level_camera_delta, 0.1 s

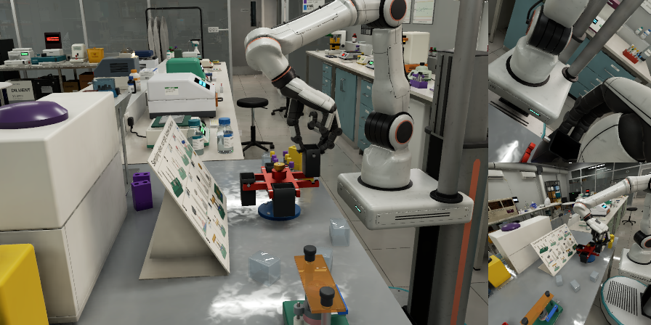R 174 333 1145, -1 100 1, 100 0 7, 35, tips 22 37 177, 34 93 178, 9 93 178, -14 60 79, -31 59 72. Base. Camera 1374, -1 31 95, 100 2 0

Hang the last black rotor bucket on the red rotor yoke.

R500508500500499500485t501518496i499491498m500491497r500500500l501500500 B500500500
